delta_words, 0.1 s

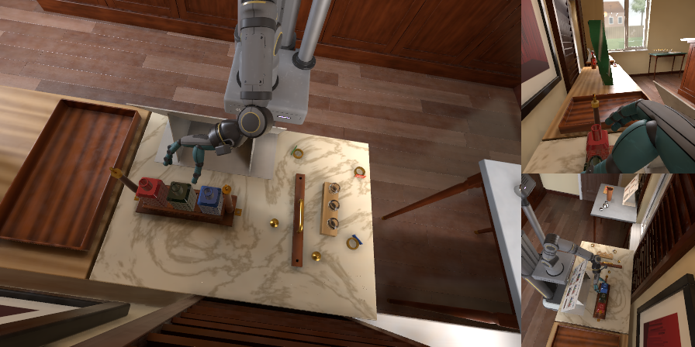R -145 544 232, -40 67 -62, -84 0 55, 68, tips 13 -1 105, 18 79 106, 3 80 106. Base. Camera 802, 7 92 39, 100 -8 0

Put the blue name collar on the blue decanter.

R right 70 up 28 near 13 tipaway 2 ccw 8 tipright 1 close 1t500501500i500500500m500500500
